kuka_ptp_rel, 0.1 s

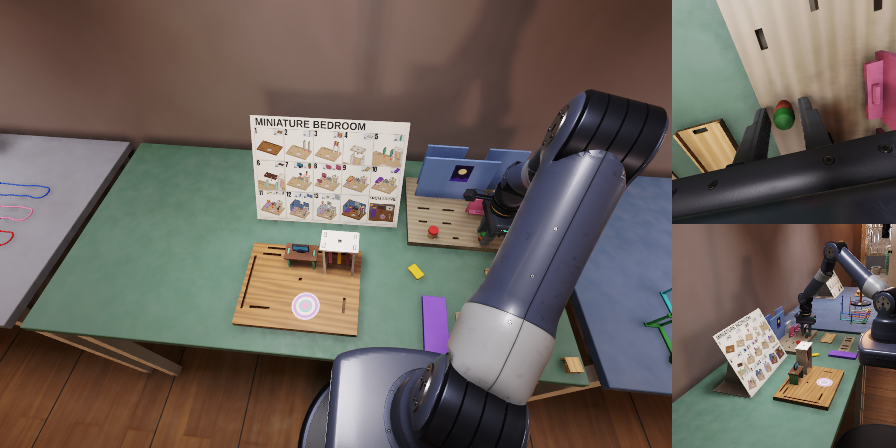R joints 24 60 77 0 43 66, 526 -204 44, 0 0 -100, 100 0 0, 32. Torso joints 573. Base. Head 5 55. Camera 13 159 787, 57 5 -82, 10 -100 0

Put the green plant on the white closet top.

PTP_REL {A1 0.02, A2 -0.02, A3 -0.03, A4 -0.03, A5 0.09, A6 0.00}
GRIP(0.0)
